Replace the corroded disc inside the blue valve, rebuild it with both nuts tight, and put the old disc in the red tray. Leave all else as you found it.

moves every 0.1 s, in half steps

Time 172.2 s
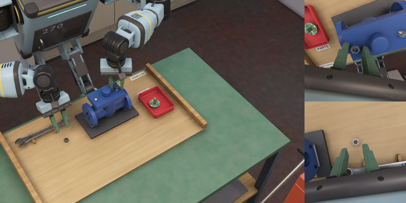C549 R436817488524592469420500440030e346767500 L484794522500600500401500483027e522749589

L502498500500396500500
L502500500500394500500
L500500500498394500500
L498500500498394500500
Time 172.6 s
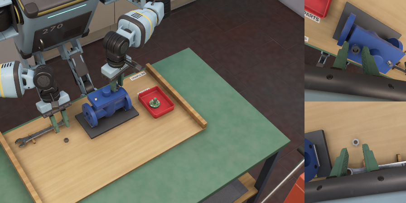C549 R436817488524592469420500440030e346767500 L485794522500600500444500417027e522747589

L500500500500394500500
L500500500500396500500
L500500500500402498500e496486501
L500500500500440500500
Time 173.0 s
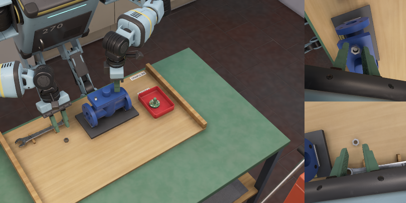C549 R436817488524592469420500440030e346767500 L484794522500600500514500401027e521745590

L500500500500480500500
hold
hold
L500500500500500500473
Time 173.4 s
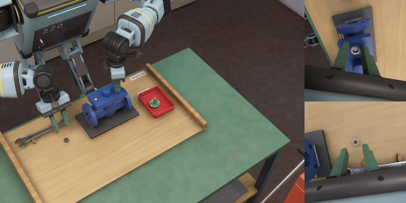C549 R436817488524592469420500440030e346767500 L485794522500600500518500402025e521745590

hold
hold
hold
L500500502500508500500
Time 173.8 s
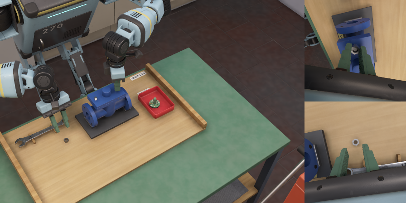C549 R436817488524592469420500440030e346767500 L485794522500600500517500402016e521745590

L500500502500546500500
L500500502502588500500
L500500502502606500500
L498500502502610502500
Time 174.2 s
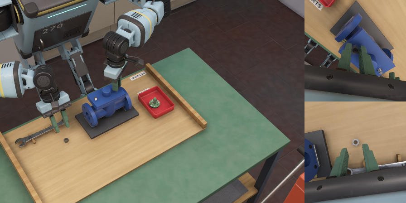C549 R436817488524592469420500440030e346767500 L485794522500600500464500407016e521746589

L498500502502610502500
L498500502502608500500
L500500502500610500500
L500500502502608500500
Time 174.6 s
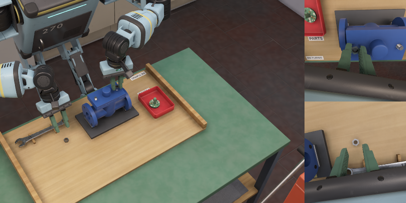C549 R436817488524592469420500440030e346767500 L485794522500600499403500474016e522749589

L500500502502608500500
L500500502502608500500
L500500502502608500500
L500500502502608502500
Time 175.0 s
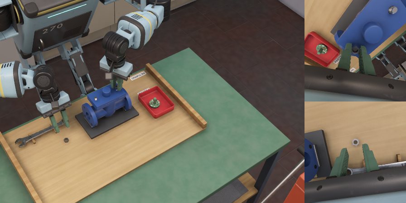C549 R436817488524592469420500440030e346767500 L484794522500600500415500553016e522751589

L500500502502608500500e500500500
L500500502502608500500
L500500502502608500500
L500498502502608500500
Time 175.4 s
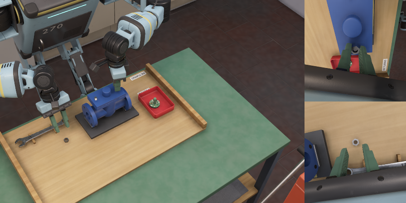C549 R436817488524592469420500440030e346767500 L484795522500600500482500598016e522751589

L500498502502610502500
L500498502502608500500
L500498500502608500500
L500498500502608500500
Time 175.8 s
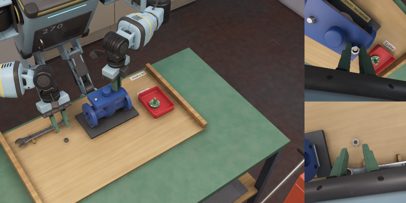C549 R436817488524592469420500440030e346767500 L484795522500600500560500580016e522753588

L500498500500608500500
L500498500500610500500
L500498500502610500500
L500498500502602500500
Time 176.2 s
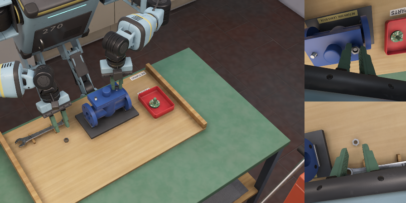C549 R436817488524592469420500440030e346767500 L485795522500600500599500510016e522754588

L500498500500582500500
L500498500500558500500
L500498500500536500500
L500498500500522500511
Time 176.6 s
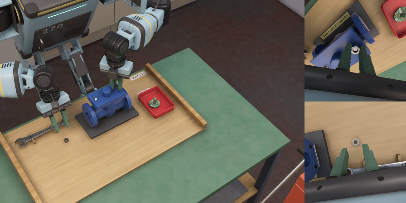C549 R436817488524592469420500440030e346767500 L485795522500600500596500472016e522755588

L500498500500512500500
hold
hold
L500502500500492500500
